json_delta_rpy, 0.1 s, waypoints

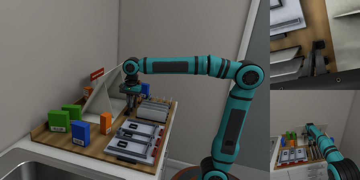R 572 -97 78, 0 0 -100, 96 -29 0, 5. Base. Camera 560 901 554, -1 -93 -36, -100 -1 6

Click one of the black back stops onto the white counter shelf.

{"arm": {"position": {"x": 0.0, "y": 0.0, "z": 8.0}, "rotation": {"roll": -0.2, "pitch": -0.9, "yaw": 0.0}, "grip": 0.00}, "base": {"forward": -0.2, "left": -0.1, "turn_left": 0.0}}
